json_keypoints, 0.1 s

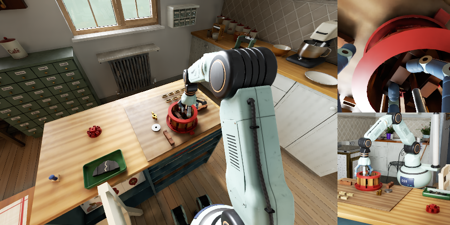R 523 -108 87, 0 -3 -100, -17 99 -3, 70, tips 0 -72 147, 26 15 136, -24 14 136. Base. Camera 50 184 664, 64 -22 -73, -33 -94 0
{"arm": {"points": [523.1, -104.9, 206.5, 530.2, -153.0, 87.8, 515.0, -63.9, 85.2], "thumb": [0.0, -72.3, 146.8], "index": [25.9, 14.7, 135.7], "middle": [-24.0, 13.8, 135.6]}, "base": [0.0, 0.0, 0.000]}

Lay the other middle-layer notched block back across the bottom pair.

{"arm": {"points": [523.2, -104.8, 216.5, 530.4, -154.4, 97.9, 514.8, -62.5, 95.2], "thumb": [0.0, -72.4, 146.9], "index": [26.5, 14.8, 136.3], "middle": [-28.0, 15.8, 137.6]}, "base": [-0.1, -0.1, 0.000]}
